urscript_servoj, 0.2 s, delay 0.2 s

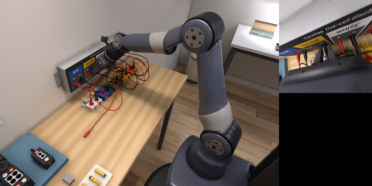R joints 10 33 76 24 36 157, 672 -47 122, 61 15 -78, 2 -99 -17, 17. Torso joints 361. Base. Camera 146 486 625, 35 -67 -66, -86 -51 7
servoj([0.1671, 0.5819, 1.3301, 0.4251, 0.6357, 2.7409])
rq_move(215)
set_torso([0.361])
set_base([0.000, 0.000, 0.0000])

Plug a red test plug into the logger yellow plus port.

servoj([0.1708, 0.5726, 1.3082, 0.4145, 0.6634, 2.7487])
set_base([0.000, 0.000, 0.0001])
